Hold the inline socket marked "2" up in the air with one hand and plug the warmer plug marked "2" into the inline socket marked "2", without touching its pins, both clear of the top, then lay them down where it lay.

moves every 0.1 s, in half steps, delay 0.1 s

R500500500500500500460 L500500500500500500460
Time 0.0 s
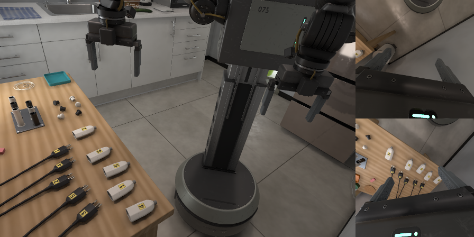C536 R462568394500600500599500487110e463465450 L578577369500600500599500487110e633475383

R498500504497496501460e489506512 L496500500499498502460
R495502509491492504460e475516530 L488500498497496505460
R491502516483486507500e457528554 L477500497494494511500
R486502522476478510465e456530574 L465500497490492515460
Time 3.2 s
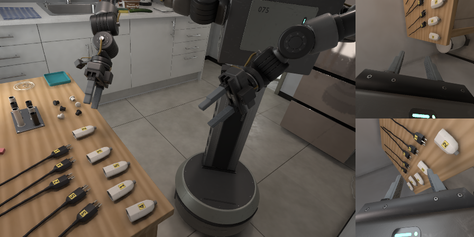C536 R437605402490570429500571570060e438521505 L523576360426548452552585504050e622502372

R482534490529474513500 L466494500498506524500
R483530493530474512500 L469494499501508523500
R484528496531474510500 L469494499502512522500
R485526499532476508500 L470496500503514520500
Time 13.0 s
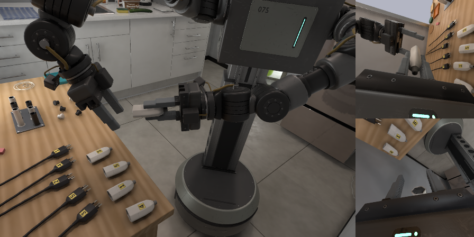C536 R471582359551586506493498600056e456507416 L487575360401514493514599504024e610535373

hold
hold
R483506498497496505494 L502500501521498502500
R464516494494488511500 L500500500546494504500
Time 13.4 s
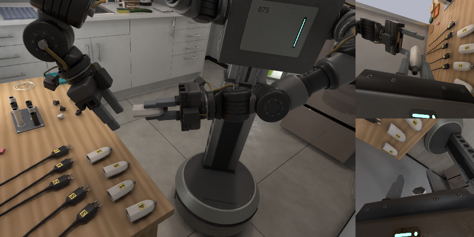C536 R471582359551586506492498600056e456507415 L487575360401514493514599504024e610535373

R445532493490480518500 L501500498577490505500
R433546489489474524500 L501498498598486508500
R426556490487472527500e517526473 L503500499612484508500e521544495
R425558487487472527500e514534474 L502500501614484507500
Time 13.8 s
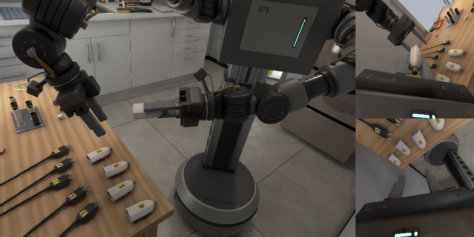C536 R460589357539592507479502598050e459508411 L487575360401514493508582556024e613541372

R427562488486472526500e504540484 L500498500614484507500
R428564486487470527500e501546485 L499500502616484508500
R431564485485470528500e500550491 L500498500616484508500
R433564484487470529500e496548495 L502500501614484507500
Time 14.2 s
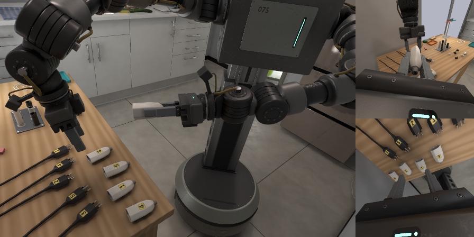C536 R446601355521598504459505591050e461515407 L487575360401514493496519598024e616550372

R435566485486472526500e492552502 L502498501614484507500
R438568485486472526500e488554505 L501500503614484507500
R440570486486472526500e485552510 L500498500614484507500
R446570487487472527500e485550515 L500500500614484507500
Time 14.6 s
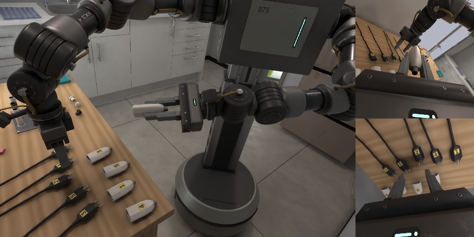C536 R433614352504600498441504581050e461525406 L487575360401514493487445583024e618560374

R458562489488476523500e480544516 L500500500614484507500
R475548491490482518500e485532519 L502500501612484508500
R488524496494490511500 L500496500592486507500
R498510499497496505500 L502500501569490503500
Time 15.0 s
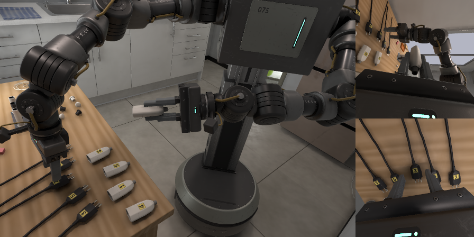C536 R426625350491599491430500571050e458534409 L487575360401514493485403520024e617570379

L502498501538494502500
L502500501515498501500
hold
hold
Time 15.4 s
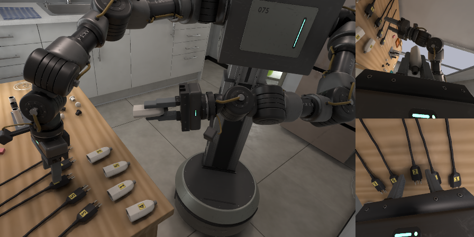C536 R426626350490599490429500571050e457534410 L487575360401514493486401496024e615574382

R501518503
R501538503
R504554502
R503554499
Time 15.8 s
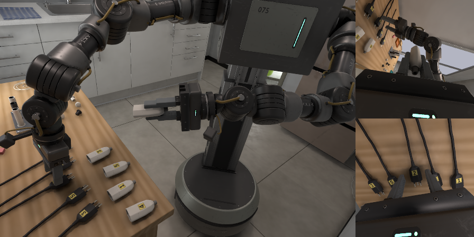C536 R426631350490599490429500571050e458537409 L487575360401514493486401497024e615574382

R502546501
R500530500
R500514500
hold
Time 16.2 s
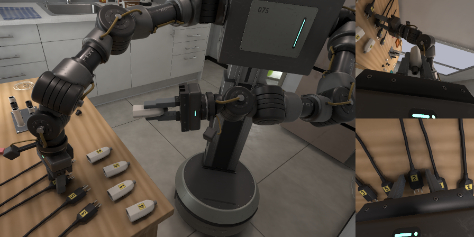C536 R426639350490599490429500571050e460543408 L487575360401514493486401497024e615574382

hold
R500500500500500500460
R500500500500500500460
R500500500500500500460
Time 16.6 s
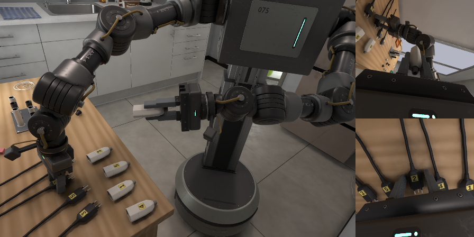C536 R426639350490599490429500571038e460544407 L487575360401514493486401497024e615574382

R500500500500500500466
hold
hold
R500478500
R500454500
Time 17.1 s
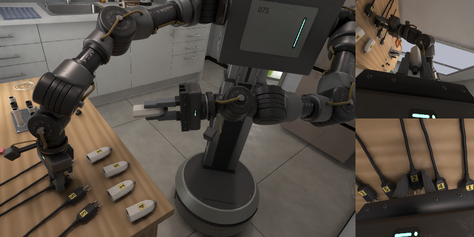C536 R426639350490599490429500571033e461544407 L487575360401514493486401497024e615574382

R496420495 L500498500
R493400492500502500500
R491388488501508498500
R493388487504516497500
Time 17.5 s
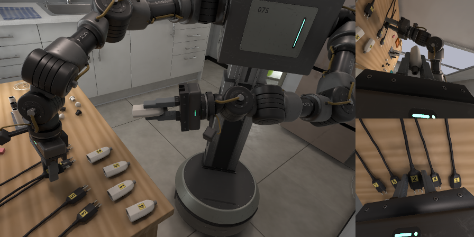C536 R425623349490599490430500571033e458535409 L487575360401514493486401497024e615574382

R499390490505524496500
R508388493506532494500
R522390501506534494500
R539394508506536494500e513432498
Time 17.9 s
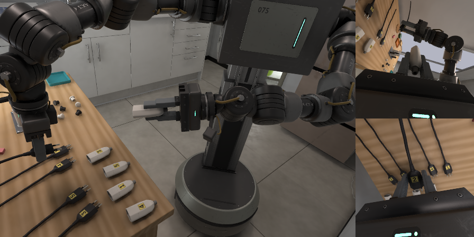C536 R425602347492599494443501582033e463525404 L487575360401514493486401497024e615574382

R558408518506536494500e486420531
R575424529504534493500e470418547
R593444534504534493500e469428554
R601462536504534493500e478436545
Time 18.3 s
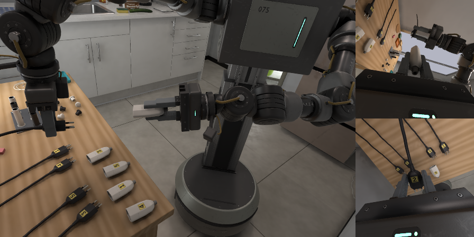C536 R437585350495600498464500593033e462510408 L487575360401514493486401497024e615574382

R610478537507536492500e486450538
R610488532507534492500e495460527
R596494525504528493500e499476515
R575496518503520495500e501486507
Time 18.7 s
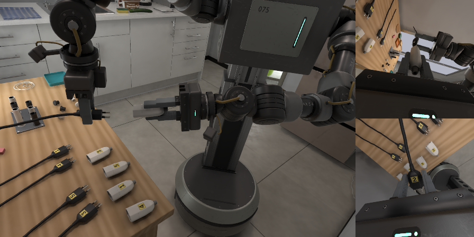C536 R457580357498600501486498599033e459500416 L487575360401514493486401497024e615574382

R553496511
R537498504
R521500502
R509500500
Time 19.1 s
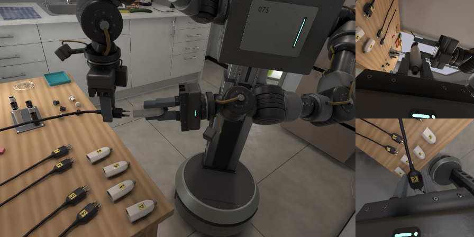C536 R466580359500600502492498600033e459498417 L487575360401514493486401497024e615574382

hold
hold
hold
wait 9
R502500501501500489500
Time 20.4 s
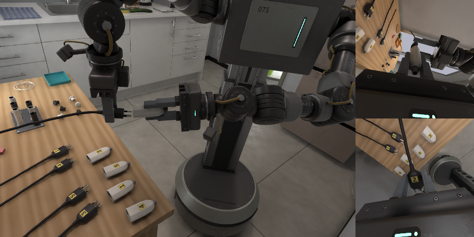C536 R467580359501600502492498600033e459498417 L487575360401514493486401497024e615574382

R503500499501502478500
R503502499502502471500
R503502499501502473500
R507500499501500482500
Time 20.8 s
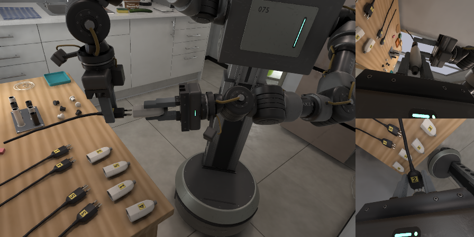C536 R467580359514599503493498600033e457500417 L487575360401514493486401497024e615574382

R513498500
R522494501
R524494502
R521494502
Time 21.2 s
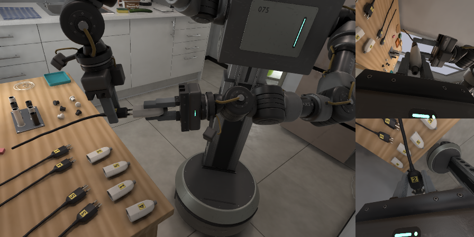C536 R470580359520598503492498600033e456501418 L487575360401514493486401497024e615574382

R519496503
R517498502
R518498501
R518498501
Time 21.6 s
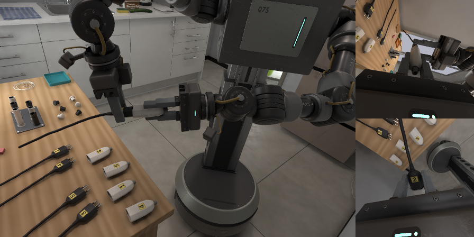C536 R474579359520598503493498600033e456501418 L487575360401514493486401497024e615574382

R518496501e504490500
R521494502e506484501
R523494503e508480502
R526494503
